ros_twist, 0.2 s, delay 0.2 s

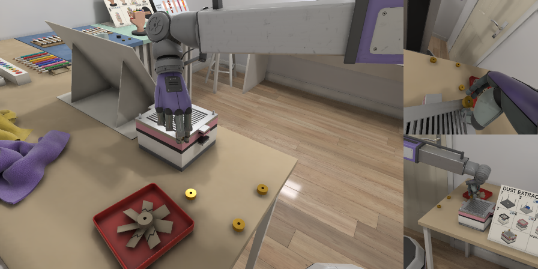R 669 125 877, 1 0 -100, -71 70 -1, 31, tips 15 25 122, 24 70 123, 6 71 122, -9 31 78, -18 32 70. Base. Camera 391 517 1216, 40 -71 -58, -85 -52 5

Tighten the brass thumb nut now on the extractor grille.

twist: {linear: {x: 0.000, y: 0.000, z: 0.000}, angular: {x: 0.00, y: 0.00, z: 0.00}}
gripper: {position: 0.027}
thumb: {thumb_x: 0.004, thumb_y: 0.012, thumb_z: 0.000}
index: {index_x: 0.000, index_y: -0.015, index_z: 0.000}
middle: {middle_x: 0.000, middle_y: -0.013, middle_z: 0.000}
ring: {ring_x: 0.000, ring_y: 0.000, ring_z: 0.000}
little: {little_x: 0.000, little_y: 0.000, little_z: 0.000}
cmd_vel: {linear: {x: 0.000, y: 0.000}, angular: {z: 0.00}}
